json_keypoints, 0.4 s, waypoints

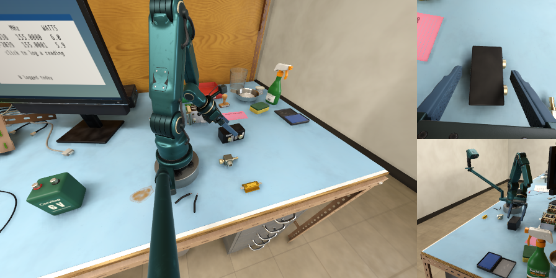R 239 117 61, 67 1 -74, 2 -100 0, 80. Camera 22 -319 414, 20 72 -66, 96 -27 0
{"arm": {"points": [158.6, 115.4, 149.4, 238.6, 166.4, 60.6, 240.2, 66.8, 60.7]}}

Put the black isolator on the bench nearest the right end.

{"arm": {"points": [169.2, 115.9, 125.2, 249.5, 166.6, 36.5, 250.6, 66.9, 36.5]}}
